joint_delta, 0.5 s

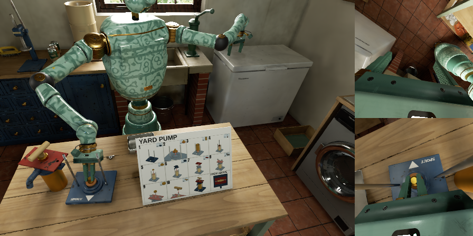R joints 62 70 -88 92 51 -57 -83, 507 -504 80, 50 -30 -81, -53 -85 -1, 15. L joints 91 27 77 87 46 132 19, 232 677 313, 0 0 -100, 0 -100 0, 110. Torso joints 385. Base. Camera 1117 -520 850, -60 48 -64, 59 80 4

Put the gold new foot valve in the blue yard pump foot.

R481483496475473523511485 B500500500
